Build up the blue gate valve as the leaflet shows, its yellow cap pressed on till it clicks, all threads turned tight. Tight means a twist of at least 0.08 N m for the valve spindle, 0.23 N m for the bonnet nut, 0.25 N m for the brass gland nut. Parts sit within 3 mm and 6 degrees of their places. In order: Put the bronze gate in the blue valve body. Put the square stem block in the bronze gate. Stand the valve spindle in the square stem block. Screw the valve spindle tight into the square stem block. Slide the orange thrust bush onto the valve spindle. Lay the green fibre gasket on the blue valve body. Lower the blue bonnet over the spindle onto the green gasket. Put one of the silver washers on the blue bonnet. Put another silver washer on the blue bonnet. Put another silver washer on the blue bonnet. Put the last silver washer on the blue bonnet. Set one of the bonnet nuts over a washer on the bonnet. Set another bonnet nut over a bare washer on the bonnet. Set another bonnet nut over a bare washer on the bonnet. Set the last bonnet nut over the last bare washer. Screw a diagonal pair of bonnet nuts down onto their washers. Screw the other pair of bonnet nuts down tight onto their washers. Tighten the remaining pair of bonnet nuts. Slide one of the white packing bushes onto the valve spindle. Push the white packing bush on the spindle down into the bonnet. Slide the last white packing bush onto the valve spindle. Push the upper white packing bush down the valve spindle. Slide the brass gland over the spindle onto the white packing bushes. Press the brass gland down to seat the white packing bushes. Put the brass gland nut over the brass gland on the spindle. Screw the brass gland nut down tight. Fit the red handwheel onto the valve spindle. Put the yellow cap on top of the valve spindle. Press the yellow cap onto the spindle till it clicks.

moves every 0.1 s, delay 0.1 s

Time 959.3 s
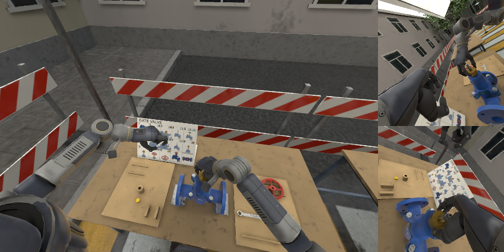C545 R518655325500600500438500579041t517518624i526574626m505574625r490543556l478542551e583628248 L470628346544589509413545481013t518473607i517433607m506457574r490460566l478461559e390597271

hold
hold
R502500499500507500500
R502500499500512500500
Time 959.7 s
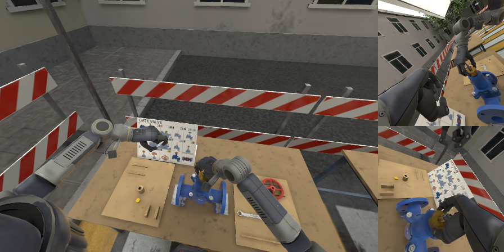C545 R518655325500600500439500579041t517518624i526574626m505574625r490543556l478542551e583628248 L470628346544589509413545481013t518473607i517433607m506457574r490460566l478461559e390598271

R502500499500510500500
hold
hold
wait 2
R500500498500507500500
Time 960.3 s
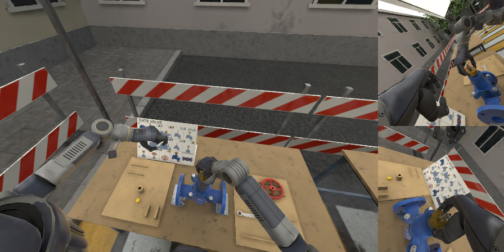C545 R518655325500600500447500585041t516518624i524574626m506573625r490543556l478542551e580629247 L470629346544589509413545481013t518473607i517433607m506457574r490460566l478461559e390598270

R500500497500512500500
R500499497500509500500
hold
hold
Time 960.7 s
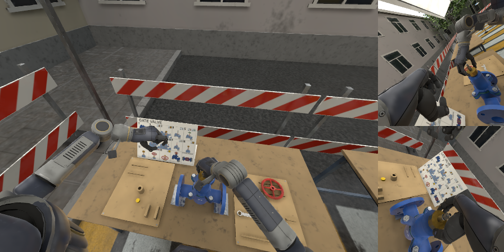C545 R518655325500600500456500590040t513518624i524574626m506574625r490543556l478542551e578630245 L470629346544589509413545481013t518473607i517433607m506457574r490460566l478461559e390597270

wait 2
Rt507518497i498490498m500491498
Rt500499500i500499500m500499500
Rt500499500i500502500m500501500
R501500498t501498500i500503500m500502500
Rt501497500i500503500m500503500
